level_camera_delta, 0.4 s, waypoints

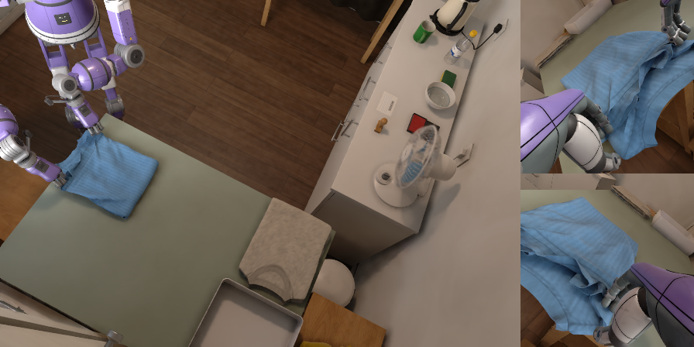R -527 1589 622, -6 100 2, 94 6 -35, 30, tips 15 24 124, 21 69 125, 4 69 125, -12 70 122. L -436 1590 840, -5 100 5, -74 -7 67, 30, tips 15 -24 124, 21 -69 125, 4 -69 125, -13 -70 121. Base. Camera 2426, 15 91 40, 99 -16 0

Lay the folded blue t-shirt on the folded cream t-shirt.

R494499503501500504501t500499500i500500500m500500500r500500500 L493500503503497503501t500500500m500500500r500500500 B500501500
